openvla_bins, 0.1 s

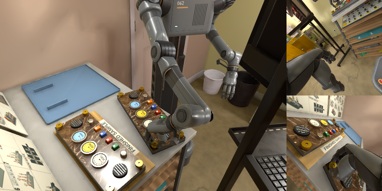R 48 192 754, -1 80 60, -84 -34 43, 18, tips 17 30 123, 25 65 124, 6 65 124, -13 42 57. L 514 -21 1194, -2 80 60, 27 -57 77, 80, tips 17 2 123, 28 -94 124, 6 -95 125, -17 -96 121. Base. Camera 1533, 1 -80 -60

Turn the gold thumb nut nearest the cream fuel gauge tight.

128 128 128 129 134 131 9 128 128 128 128 128 128 128 128 128 128 128 128 128 128 128 128 128 128 213 128 128 128 128 128 128 128 128 128 128 128 128 128 128 128
